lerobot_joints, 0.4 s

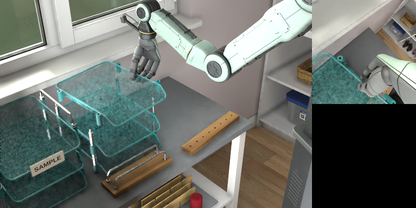R joints -29 36 77 3 -111 89, 599 352 234, -31 56 -77, 43 -64 -64, 1, tips 20 42 149, 28 63 150, 6 62 149, -17 59 146. Torso joints 713. Base. Camera -743 680 1032, 79 -24 -56, -31 -95 -3
{"j1.pos": -29.2, "j2.pos": 35.7, "j3.pos": 77.2, "j4.pos": 3.3, "j5.pos": -110.7, "j6.pos": 88.6, "grip.pos": 1, "thumb_x.pos": 19.9, "thumb_y.pos": 42.5, "thumb_z.pos": 148.7, "index_x.pos": 27.8, "index_y.pos": 63.0, "index_z.pos": 149.9, "middle_x.pos": 5.8, "middle_y.pos": 62.1, "middle_z.pos": 149.1, "ring_x.pos": -16.6, "ring_y.pos": 59.2, "ring_z.pos": 145.7, "t1.pos": 713.4, "forward.pos": 0.0, "left.pos": 0.0, "turn_left.pos": 0.0}

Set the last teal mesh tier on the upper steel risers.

{"j1.pos": -30.4, "j2.pos": 35.0, "j3.pos": 78.0, "j4.pos": 4.8, "j5.pos": -110.1, "j6.pos": 95.0, "grip.pos": 0, "thumb_x.pos": 20.2, "thumb_y.pos": 59.6, "thumb_z.pos": 143.1, "index_x.pos": 26.8, "index_y.pos": 51.0, "index_z.pos": 144.9, "middle_x.pos": 5.8, "middle_y.pos": 59.1, "middle_z.pos": 147.0, "ring_x.pos": -16.0, "ring_y.pos": 57.1, "ring_z.pos": 144.4, "t1.pos": 713.5, "forward.pos": -0.1, "left.pos": 0.0, "turn_left.pos": 0.0}
